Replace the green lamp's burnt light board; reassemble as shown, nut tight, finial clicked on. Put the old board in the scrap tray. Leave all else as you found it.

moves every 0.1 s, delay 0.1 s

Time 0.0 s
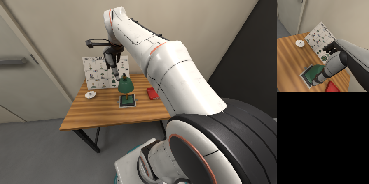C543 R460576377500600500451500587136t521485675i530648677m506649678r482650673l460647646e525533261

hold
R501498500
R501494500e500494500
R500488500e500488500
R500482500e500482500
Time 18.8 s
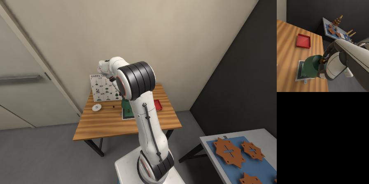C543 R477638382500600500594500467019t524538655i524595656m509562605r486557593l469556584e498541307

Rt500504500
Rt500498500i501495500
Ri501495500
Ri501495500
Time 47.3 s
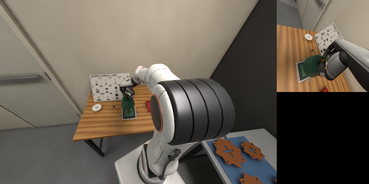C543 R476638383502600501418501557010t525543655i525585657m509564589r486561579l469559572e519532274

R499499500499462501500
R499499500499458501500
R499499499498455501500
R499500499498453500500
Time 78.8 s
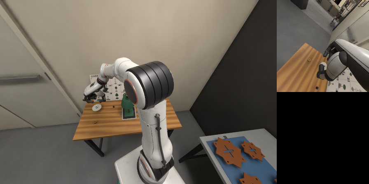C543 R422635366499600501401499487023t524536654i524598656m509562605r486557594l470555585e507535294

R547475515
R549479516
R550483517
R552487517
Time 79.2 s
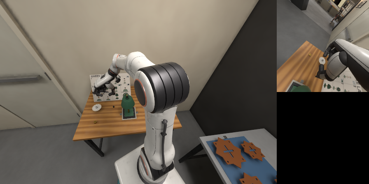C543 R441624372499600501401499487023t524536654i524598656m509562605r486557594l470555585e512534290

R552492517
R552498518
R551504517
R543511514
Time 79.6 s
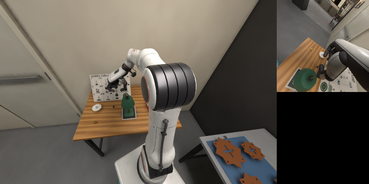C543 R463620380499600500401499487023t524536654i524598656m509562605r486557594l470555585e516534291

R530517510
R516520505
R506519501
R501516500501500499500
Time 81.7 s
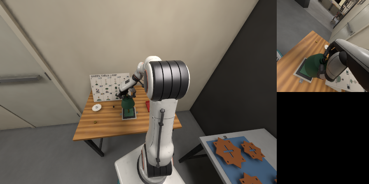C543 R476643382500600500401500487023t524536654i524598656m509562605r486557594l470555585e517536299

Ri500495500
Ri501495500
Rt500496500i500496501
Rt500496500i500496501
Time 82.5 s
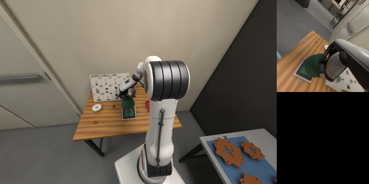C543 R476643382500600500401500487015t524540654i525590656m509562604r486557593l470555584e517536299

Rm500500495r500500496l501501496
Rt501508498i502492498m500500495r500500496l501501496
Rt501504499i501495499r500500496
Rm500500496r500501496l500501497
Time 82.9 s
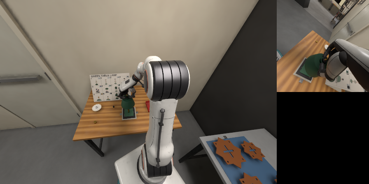C543 R476643382500600500401500487012t524542654i525590656m509562597r486557588l470556579e517536299

Rm500500496r500501496l500501497
R500499500m500500496r499501496l500501497
R500495500m500500496r499501496l500501497
R500490499
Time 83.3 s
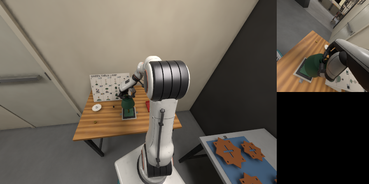C543 R476643382500600500401501487013t525541654i525590656m509562592r486558583l470558575e517536299

R500482499t500505498m500502498r500502498l500501498
R500475499m500502498r500502498
R501466499t500506498i500494497l500501499
R500459499t501508498i501492497r499502499
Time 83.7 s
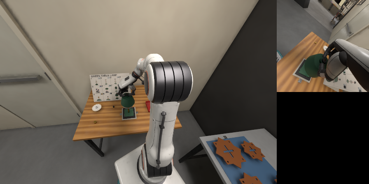C543 R476635382500600501401500487014t524541654i525590656m509564589r486560580l469559573e517535297

R500456499t501509497i502491496
R500457500t501510497i502490496
R500458500t501511496i502489495
R499461499t501512496
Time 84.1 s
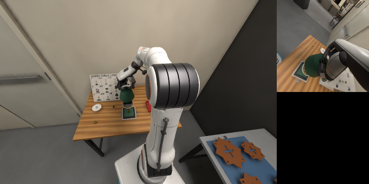C543 R476616383500600501401501487013t524542654i525589656m509564589r485561580l469559572e518534292

R491467495t502514495i502487495
R481476490
R469487484
R460497480
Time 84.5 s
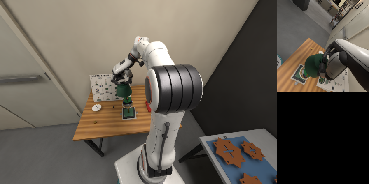C543 R470604380501600501401501487013t524542654i525589656m509564589r485561580l469559572e517533288

R457508478
R459515479
R462523481
R465529483
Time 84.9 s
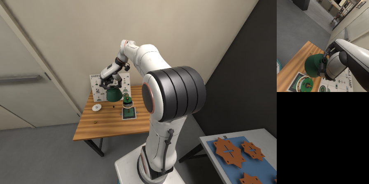C543 R452609371502600500401502487013t525542654i525589656m509564589r485561580l469559572e516533284

R469535484
R474538486500500502500
R478542488
R481544490
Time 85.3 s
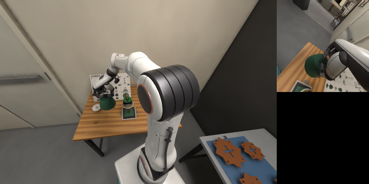C543 R439624364502600500401502486013t525542654i525589656m509564589r485561580l469559572e514533285

R484547491
R487547492
R491548494
R493549495
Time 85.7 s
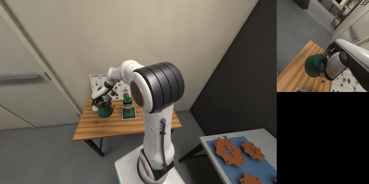C543 R431645361501600499401501486013t525542654i525589656m509564589r485561580l469559572e510534291

R495550497501501501500
R498549498
R500546498
R501540499
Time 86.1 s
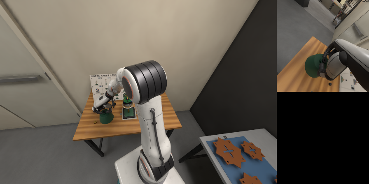C543 R429666359501600499401501487013t525542654i525589656m509564589r485561580l469559572e504538300

R502531499
R502522500
R502514500
R502510500
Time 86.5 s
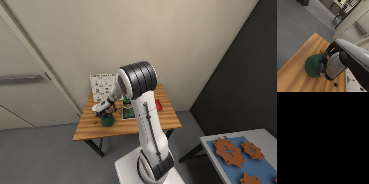C543 R429679359501600500401500487013t525542654i525589656m509564589r485561580l469559572e499541308

R501507500
R501504500
R501503499
hold
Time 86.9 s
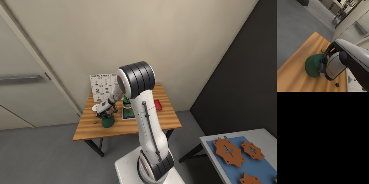C543 R429681360500600500401500487013t525542654i525589656m509564589r485561580l469559572e498542310

hold
Rt501507498i501493498
Rt500501500i500499500
Rt500499500i500501500
Rt500499500i500502500
R502503499t500498500i500502500
Rt500497500i500503501
Rt499493500i499508501m500499506r500497504l501497503
Rt499493502i498510502m500499508r501496505l500498504
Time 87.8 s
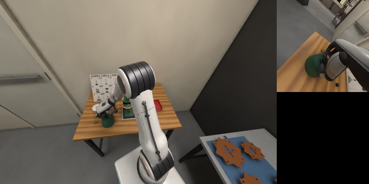C543 R429681360500600500401500487017t525539653i526590655m509564589r485561580l469559572e498542310

Rt498493502i497510502m500499508r500499507l501497508
Ri498508503m500500509r500499505l501500505
R501499499i498506502m500500508l501499503
R501493499i498505502m500500507r500500503l501500502
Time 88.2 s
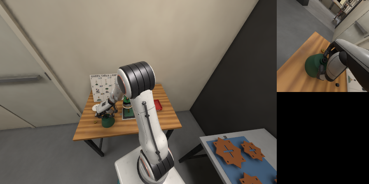C543 R429681360500600500401500487026t523533654i524598655m509562600r486558587l469556580e498542310

R501484499t501503500i500501501r500500506l501499505
R501475500t501508498i501493498m500500499r500500504l501500503
R501472500t502513496i502488496m500499495r500500498l500501498
R500474499t500501500i500497500m500500501r500500502l500500501
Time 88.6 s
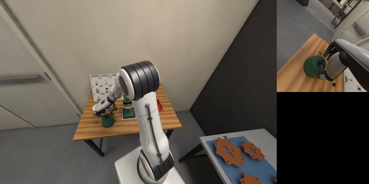C543 R429674360500600500401500487022t524537654i524598656m509562604r486557592l470556583e500540306

R500482499
R501492500r500500503l500500502
R501498500i500502500r500500501l501500501
hold
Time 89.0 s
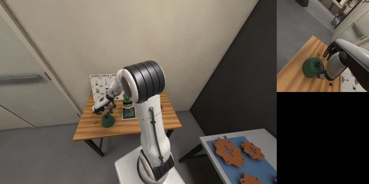C543 R429667360500600500401500487022t523536655i524597657m509562606r486557594l469556584e503538301

hold
Rt500499501i500502503
Rt501492511i500512514m499501516
Rt501479520i501531521m498516545
Rt501463520i506542516m498557566
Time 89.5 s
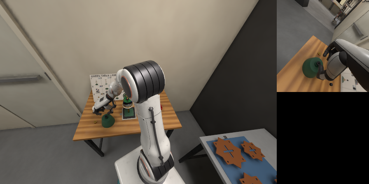C543 R429668359500600500401500487032t524531661i523606666m509562615r486557594l470556585e503538302

Rt499462510i507532507m501575554
Rt498471501i504518500m502561525
Rt497485498i505503500m502532503
Ri504503499m501517499
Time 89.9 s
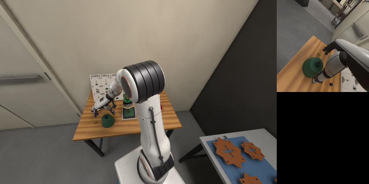C543 R429668359500600500401500487132t523488676i530647678m509636678r486557594l470556585e503538302

Rt499498499m500511500
hold
hold
hold
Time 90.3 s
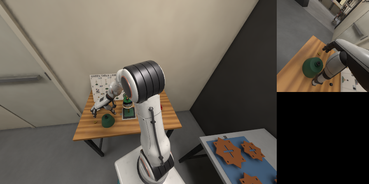C543 R429668359500600500401500487136t521485675i534648677m509649678r486557594l470556585e503538302

hold
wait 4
R501492500t500512502i500491501m500494500
R501482500t500517502i500485501m500488500
R502469500t500516501i500486501m500488500
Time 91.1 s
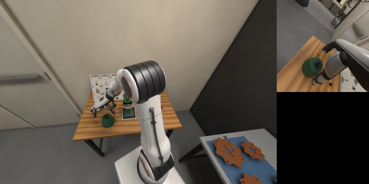C543 R429665360500600500401500487132t521491676i534643678m509646678r486557594l470556585e503538301

R505460501t500511500i500488500m500488500
R508453502t500504500i500495500m500488500
R511450504t500504500i500496500m500495500
R516450507i500497500m500495500
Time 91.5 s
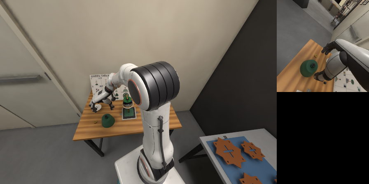C543 R431648360500600501401500487104t521504677i534629678m509630678r486557594l470556585e508535293

R521452509t500504500i500498500m500500501r500500499
R526456512499499499500t500511500i500495500m500495500r500500497l500500497
R530460514t500502500i500499500m500499500r500499500l500499500
R535465516t500498500m500498500r500500501l500500501
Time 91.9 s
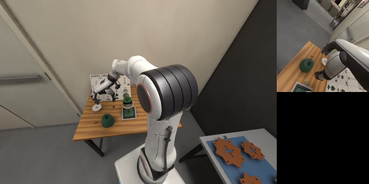C543 R440628365500600501401500486092t521512677i534625678m509627678r486557592l470556583e514533286

R539470517t500494500i500502500
R542477519
R545483521
R547492522
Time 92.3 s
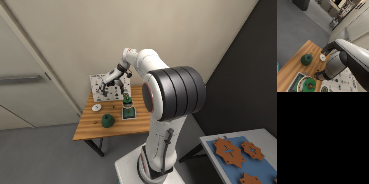C543 R457616373499600501401499486097t521507677i534626678m509626678r486557594l470556585e516533284

R547500521
R539511517
R528521512
R515529506
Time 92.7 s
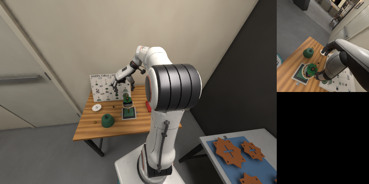C543 R474618381499600500401499487098t521507677i534626678m509626678r486557594l470556585e517533290

R505534502
R501532500
R500524499
R501512499501500500500
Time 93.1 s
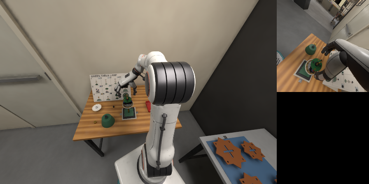C543 R477631382501600499401500486098t521507677i534626678m509626678r486557594l470556585e518535295

hold
hold
R500499499
hold
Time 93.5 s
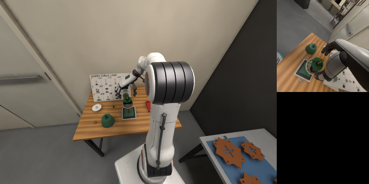C543 R477633382500600500401500486098t521507677i534626678m509626678r486557594l470556585e517535295

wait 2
R500508500500499500500
R500517500
R500520500500499500500
R500518499
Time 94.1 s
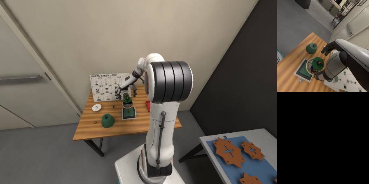C543 R477637382501600500401501485098t521507677i534626678m509626678r486557594l470556585e517535297

R500516499501499500500
R501514499
R501513500
R501513499
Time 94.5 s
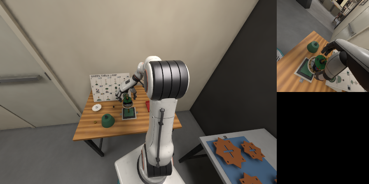C543 R477644382501600500401501484098t521507677i534626678m509626678r486557594l470556585e517536300

R501513499
R501512499
R500507499
hold
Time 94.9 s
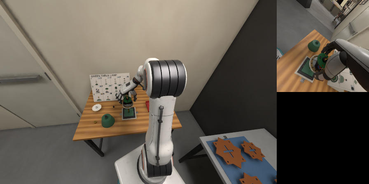C543 R477650382501600500401501484098t521507677i534626678m509626678r486557594l470556585e517537303

R500499499
Rt500502500i500497500m500497500
Rt500508500i500492500m500492500
Rt500511500i500488500m500488500
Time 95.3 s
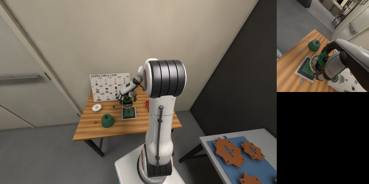C543 R477651382501600500401501484095t521508677i534625678m509624678r486557594l470556585e517537303

Rt500511500i500488500m500489500
Rt500503500i500495500m500495500
Rt500502500i500499500
Ri500499500m500498499l500500499
Rt500506500i500496500m500496499r500500497l500500497
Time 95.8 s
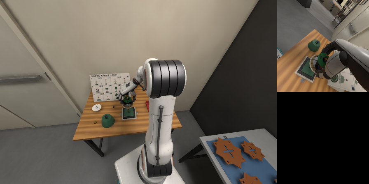C543 R477651382501600500401501484075t521518677i534614678m509614678r486557594l470556585e517537303

Rt500510499i499494499m500493498r500500496l501500496
Rt500511499i499494500r500500496l501501496
Rt501512499i499492500m500492499r500500496l501501496
Rm500492499r500500496l501501496
Ri500492499r500500496
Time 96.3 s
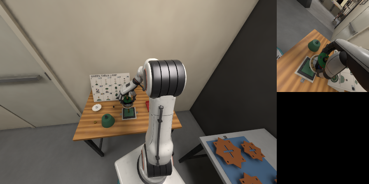C543 R477651382501600500401501484072t521520677i533613678m509613678r486557589l470556580e517537303

Rr500501496l500501497
Ri499493499r500501496l500501497
R501498500
R501495500t500511499i499494499r499501496l500501497
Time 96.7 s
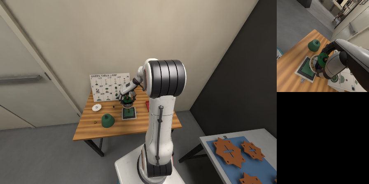C543 R477651382501600500401501484071t522519677i534612678m509613678r486558584l470558576e517537303

R501490499
R501484499
R501479500r500502499l500501499
R501472500
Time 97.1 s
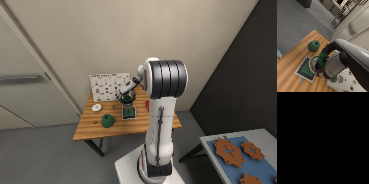C543 R477647382501600501401501484072t522519677i534612678m509613678r486558581l469559573e517536301

R500465499
R500460499t500512499r499502499
R500460499
R500462499
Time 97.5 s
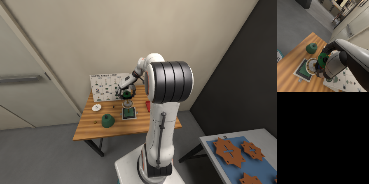C543 R477633382501600501401501484072t521519677i534612678m509612678r486560580l469560572e517535296

R501466500
R506471508
R513478518
R522487530
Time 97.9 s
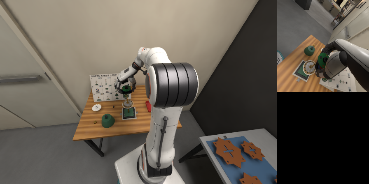C543 R478618383501600501401501484072t521519677i534612678m509612678r485561580l469560572e518534293

R528494538
R530502542
R530509542500501500500
R530514541
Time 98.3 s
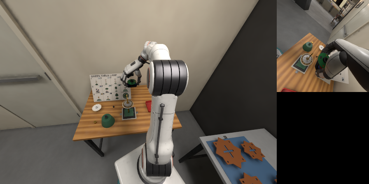C543 R488615398500600500401500484072t521519677i534612678m509612678r485561580l469560572e520539307

R530518539t501511499m500494499
R528523538
R527527536
R524531533
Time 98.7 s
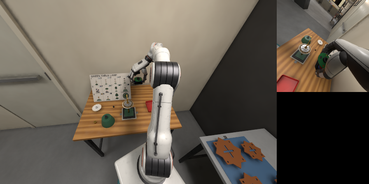C543 R501622416500600499401500485072t522519677i534612678m509612678r485561580l469560572e524549325

R523535530501501499500
R521539528
R518541525
R515545521
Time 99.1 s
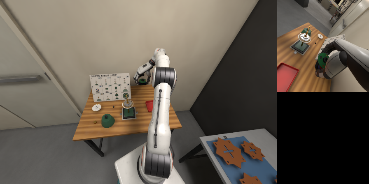C543 R511637430500600498401500486072t522519677i534612678m509612678r485561580l469560572e529563340

R513547518
R511549515
R509550512
R507551508502501500500
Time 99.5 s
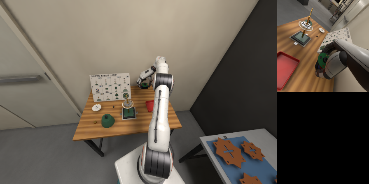C543 R516657439500600498401500486072t522519677i534612678m509612678r485561580l469560572e532577349

R505551506
R502547503
R500543501
R500532500
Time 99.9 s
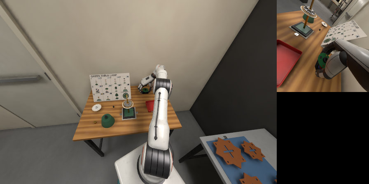C543 R519679442500600499401500487072t522519677i534612678m509612678r485561580l469560572e534588354

R500522499
R499514499
R499510499
R499506498
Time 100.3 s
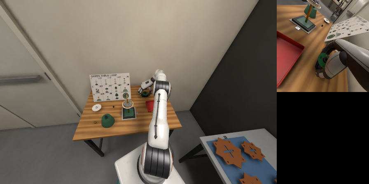C543 R519691442500600499401500487072t522519677i534612678m509612678r485561580l469560572e535593356

R500504498
R500502499
hold
Rt500512499
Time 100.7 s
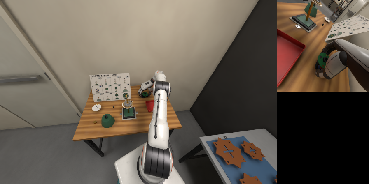C543 R519693442500600500401500487072t522519677i534612678m509612678r485561580l469560572e535594357

hold
Rt500509499i499495500m500495499
Rt500503500i500498500m500498500
Rt500499500i500501500m500501500
Rt500499500i500501500
Rt500498500i500502500m500502500
Rt500498500i500503500m500503500
Rt500494500i500507500m500507500r500499502l500499502
Rt500487500i500511500m500511500r500500505l500500504
